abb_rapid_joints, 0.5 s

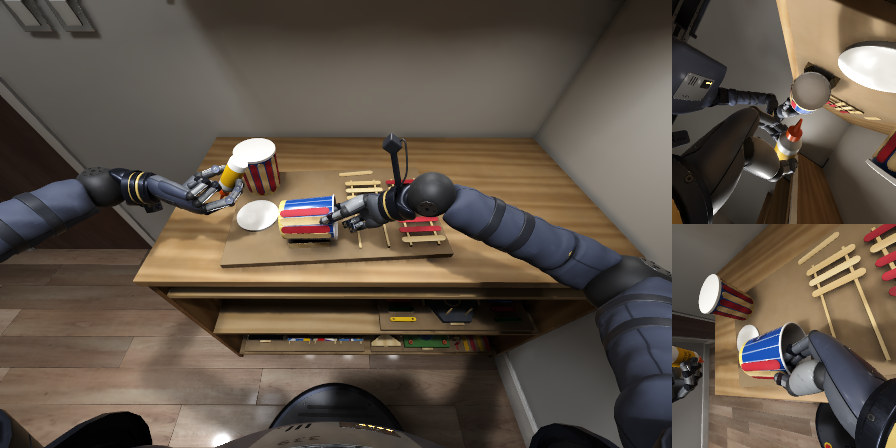R joints 58 40 -65 116 67 -54 115, 476 30 120, -21 91 -35, 78 -6 -62, 0, tips 15 39 124, 23 54 125, 6 53 125, -10 40 58, -21 40 53. L joints 66 74 -78 97 -9 60 -31, 522 226 193, 64 -75 15, 67 64 38, 29, tips 15 -23 125, 24 -67 125, 6 -69 126, -10 -43 55, -22 -42 50. Torso joints 634. Base. Head 1 50. Camera 127 2 521, 64 1 -77, 2 -100 0
T_ROB_R: MoveAbsJ [58.1,40.1,-65.4,116.4,67.2,-53.6,115.4], vmax, fine, tool0;
T_ROB_R: g_MoveTo 0.0;
T_ROB_R: Set_thumb [15.1,39.3,124.1];
T_ROB_R: Set_index [23.2,54.2,125.1];
T_ROB_R: Set_middle [5.7,53.3,125.3];
T_ROB_R: Set_ring [-9.6,40.4,58.0];
T_ROB_R: Set_little [-21.3,39.6,52.9];
T_ROB_L: MoveAbsJ [66.4,74.0,-78.3,96.6,-9.0,60.5,-31.5], vmax, fine, tool0;
T_ROB_L: g_MoveTo 29.4;
T_ROB_L: Set_thumb [15.3,-23.4,124.8];
T_ROB_L: Set_index [24.0,-66.7,125.5];
T_ROB_L: Set_middle [6.1,-68.9,125.7];
T_ROB_L: Set_ring [-9.9,-42.7,55.3];
T_ROB_L: Set_little [-22.2,-42.0,50.4];
Set_torso [634.1];
Set_base [0.0,0.0,0.0];
Set_head [1.2,50.0];

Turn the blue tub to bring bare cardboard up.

T_ROB_R: MoveAbsJ [44.8,42.5,-65.6,125.6,27.8,-43.5,119.1], vmax, fine, tool0;
T_ROB_R: Set_thumb [16.5,55.4,118.1];
T_ROB_R: Set_index [21.6,46.1,122.0];
T_ROB_R: Set_middle [5.5,46.8,122.2];
T_ROB_R: Set_ring [-10.1,41.9,56.2];
T_ROB_R: Set_little [-21.4,41.1,51.2];
T_ROB_L: MoveAbsJ [66.4,74.0,-78.3,96.6,-9.0,60.4,-31.5], vmax, fine, tool0;
T_ROB_L: g_MoveTo 14.5;
T_ROB_L: Set_thumb [15.8,-33.5,122.8];
T_ROB_L: Set_index [23.3,-61.8,124.4];
T_ROB_L: Set_middle [5.8,-63.8,124.5];
T_ROB_L: Set_ring [-10.0,-42.8,55.2];
T_ROB_L: Set_little [-21.8,-42.1,50.3];
Set_head [1.1,50.0];
